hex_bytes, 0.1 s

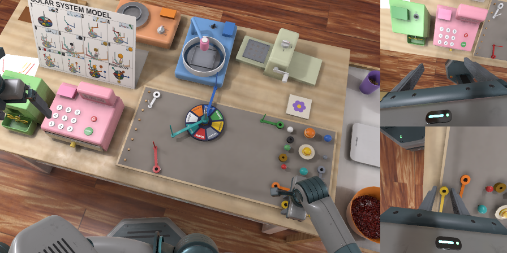R 325 1154 167, 0 100 0, 26 0 97, 44. L -494 873 390, 0 100 0, 100 0 4, 128. Base. Camera 1177, -1 93 37, 100 1 0

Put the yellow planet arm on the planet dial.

7FE805802800800800F82800800800800800800000800800800
